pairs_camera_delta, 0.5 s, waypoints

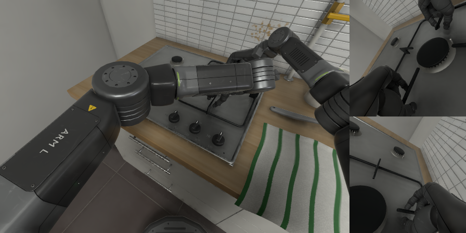R 254 -191 697, -14 61 78, -60 -68 42, 4, tips 12 35 122, 16 64 124, 6 43 69, -10 42 61, -22 40 54. L 141 -57 578, -14 61 78, 38 76 -53, 11, tips 15 -30 124, 15 -69 125, 6 -43 69, -10 -41 60, -22 -40 54. Base. Head 0 45. Camera 611, 0 -65 -76

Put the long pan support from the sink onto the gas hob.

R: position x=+0 y=-23 z=-27 rotation rx=-0.1 ry=+0.0 rz=+0.0 grip=+11 thumb thumb_x=+3 thumb_y=-9 thumb_z=+2 index index_x=-1 index_y=+4 index_z=+2 middle middle_x=+0 middle_y=+0 middle_z=+4 ring ring_x=+0 ring_y=-2 ring_z=+5 little little_x=+1 little_y=-1 little_z=+4 | L: position x=+0 y=-26 z=-31 rotation rx=-0.5 ry=+0.1 rz=+0.1 grip=+3 thumb thumb_x=+0 thumb_y=+4 thumb_z=+0 index index_x=+0 index_y=+1 index_z=+0 middle middle_x=+0 middle_y=+0 middle_z=+4 ring ring_x=+0 ring_y=+0 ring_z=+5 little little_x=+0 little_y=+1 little_z=+4 | base forward=+0 left=+0 turn_left=+0.0 | head pan=+0.3 tilt=-0.1
